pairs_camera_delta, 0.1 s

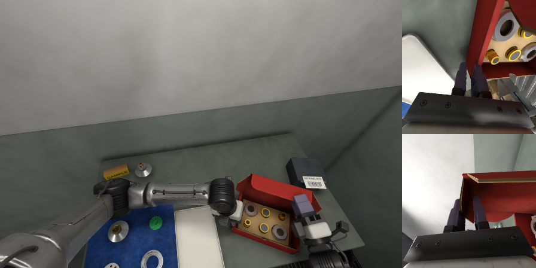R 300 202 584, -19 -84 51, 6 50 86, 18. L 105 296 668, 25 70 67, 91 7 -41, 13. Base. Camera 768, 0 -65 -76

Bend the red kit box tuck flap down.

R: position x=+0 y=-7 z=-8 rotation rx=-15.0 ry=-4.2 rz=+3.6 grip=+12 | L: position x=-1 y=+3 z=+2 rotation rx=+0.0 ry=-0.3 rz=+0.4 grip=-1 | base forward=+0 left=+0 turn_left=+0.0
